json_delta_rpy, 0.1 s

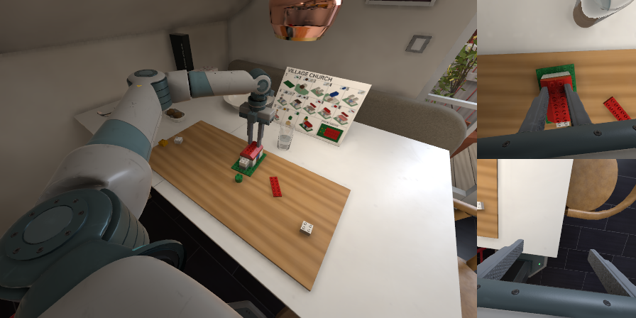R 419 -311 330, 0 0 -100, 0 -100 0, 128. L 646 382 91, 0 -1 -100, 12 -99 1, 32. Base. Head 38 43. Camera 117 51 576, 57 45 -69, 62 -78 0

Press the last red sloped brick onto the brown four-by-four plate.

{}
